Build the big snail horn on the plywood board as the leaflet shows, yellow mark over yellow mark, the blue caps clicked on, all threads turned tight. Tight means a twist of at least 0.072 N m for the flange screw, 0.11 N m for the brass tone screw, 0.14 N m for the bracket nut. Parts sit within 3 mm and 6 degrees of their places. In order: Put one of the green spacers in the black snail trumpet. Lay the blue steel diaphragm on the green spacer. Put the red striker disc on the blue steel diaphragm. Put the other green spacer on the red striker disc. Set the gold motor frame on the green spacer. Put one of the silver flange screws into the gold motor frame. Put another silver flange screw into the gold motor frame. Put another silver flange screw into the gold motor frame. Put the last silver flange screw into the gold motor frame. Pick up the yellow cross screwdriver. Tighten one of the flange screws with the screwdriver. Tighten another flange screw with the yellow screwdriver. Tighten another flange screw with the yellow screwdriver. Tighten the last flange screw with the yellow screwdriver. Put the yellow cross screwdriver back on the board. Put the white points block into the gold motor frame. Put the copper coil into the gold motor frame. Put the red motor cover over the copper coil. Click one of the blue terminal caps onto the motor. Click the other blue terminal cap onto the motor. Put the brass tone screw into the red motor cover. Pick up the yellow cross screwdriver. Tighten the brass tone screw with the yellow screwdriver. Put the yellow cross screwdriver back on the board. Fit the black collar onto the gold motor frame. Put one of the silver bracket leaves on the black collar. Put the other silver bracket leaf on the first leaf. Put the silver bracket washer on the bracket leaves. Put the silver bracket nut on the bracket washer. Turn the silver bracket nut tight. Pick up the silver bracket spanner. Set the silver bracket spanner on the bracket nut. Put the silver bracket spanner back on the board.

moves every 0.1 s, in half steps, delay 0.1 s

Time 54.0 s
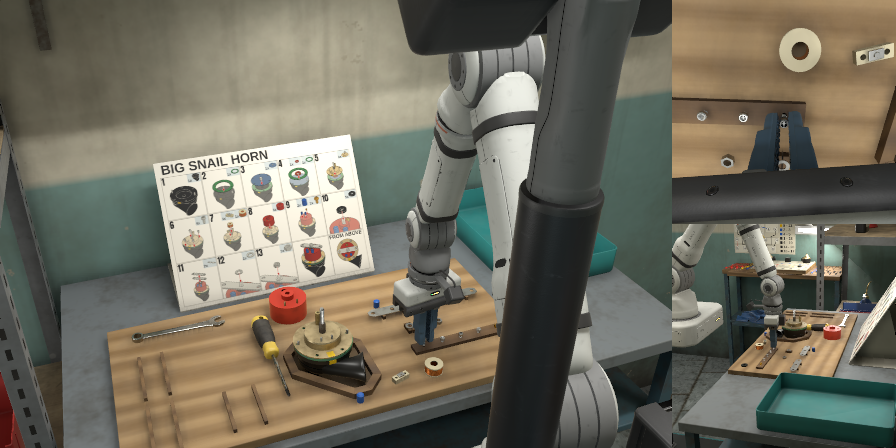C530 R541701497500600500411500455008e550562452

R447442479500484500497
R410454465500472500497
R389464458500466500497
R384470457500466500497
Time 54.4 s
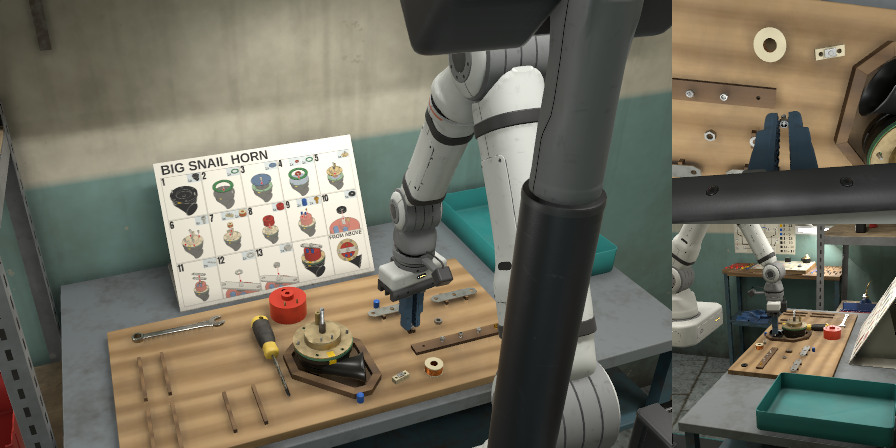C530 R532690493500600500415500447008e547556442

R389474458499466502497
R397482461499468502497
R428506472499478502497
R461528486499490502497
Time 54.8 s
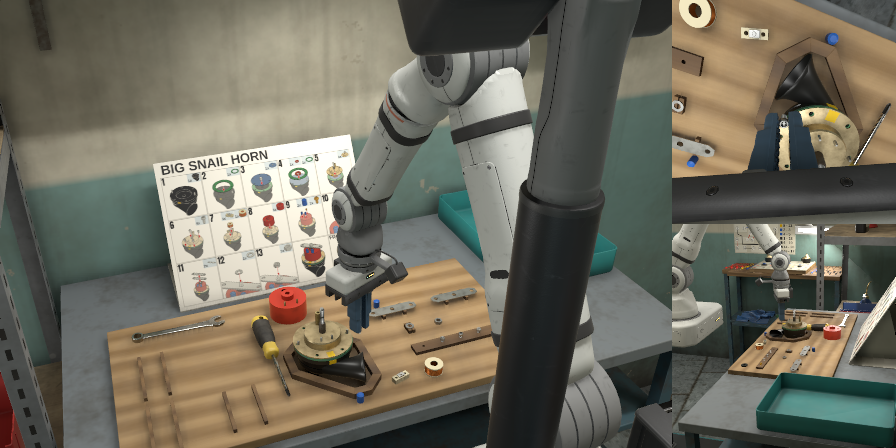C530 R509685485500600500430501428008e538554435

R488528497
R497512501500500500497
R501500498500500500497
R501500498500500500497
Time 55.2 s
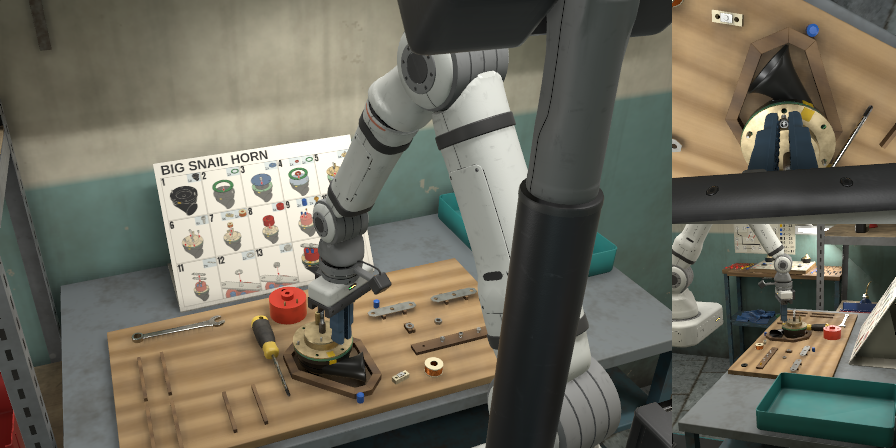C530 R504689483500600500433500425008e534556436

R500500500500500500497
R500504500500500500497
R500508500497500501497
R501514498497500501497
